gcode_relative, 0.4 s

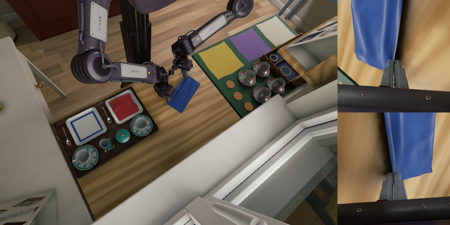R 372 -117 22, 38 13 -91, 87 29 41, 2. L 306 77 23, 39 13 -91, -87 -28 -41, 2. Base. Camera 627 -450 886, -20 30 -93, 63 77 12

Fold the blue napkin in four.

T1 G91 G1 X-3.9 Y-1.6 Z0.6 A-0.3 B-0.4 C0.0 S18.1
T2 G91 G1 X-3.2 Y-1.3 Z0.7 A0.0 B0.2 C-0.1 S18.0
